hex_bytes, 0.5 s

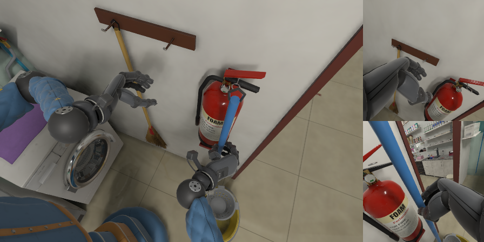R 115 661 241, 0 62 79, 100 0 0, 13, tips 15 32 123, 25 62 125, 6 61 125, -13 56 121. L -98 472 327, 77 60 22, 27 1 -96, 45, tips 17 -16 124, 26 -78 125, 6 -78 124, -15 -78 121. Camera 1944, -2 89 45, 100 2 0

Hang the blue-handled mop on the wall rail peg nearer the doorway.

97D3BAA466737F9932FF88008008008008008008008008008008008007FA7EE7FB800800800865800800800800800800800800800800800800
